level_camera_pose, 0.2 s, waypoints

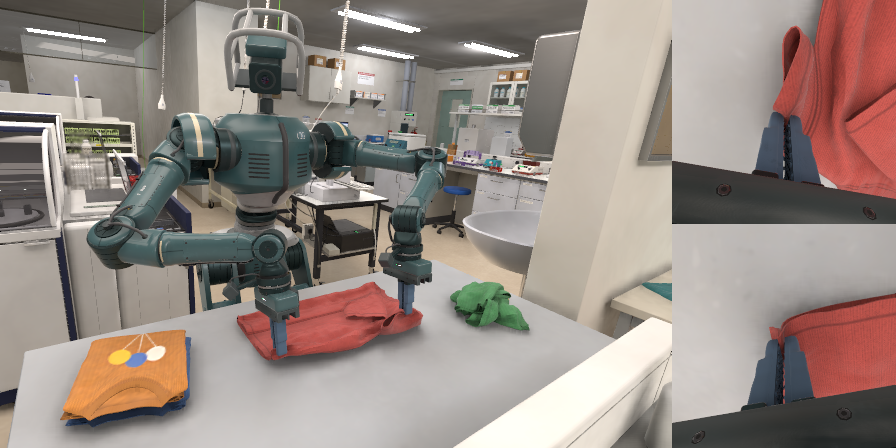R -84 453 659, 13 98 -15, -54 20 82, 4. L 189 414 783, 7 99 -11, -55 13 82, 4. Base. Camera 1292, 2 27 96, 100 -6 0
R479613415513598485446520582004 L547604446507599489445513582004 B500500500

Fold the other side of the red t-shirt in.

R478612416516597480446526580006 L545601450509599486445516582006
